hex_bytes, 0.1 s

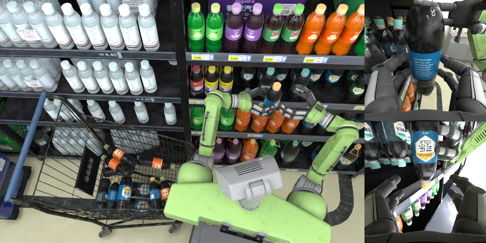R 390 1145 700, -77 1 64, -64 -1 -77, 101, tips 19 -59 147, 18 59 147, -18 59 147, -18 -58 147. L 327 1232 739, 98 18 5, 5 -1 -100, 56, tips 18 34 146, 18 -38 146, -18 -37 146, -18 34 146. Base. Camera 2432, -5 88 47, 100 5 0

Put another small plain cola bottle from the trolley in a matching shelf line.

80080080080080080032A8008008008008008008008008008008008007F580F7F0800800800AC0800800800800800800800800800800800800800800800
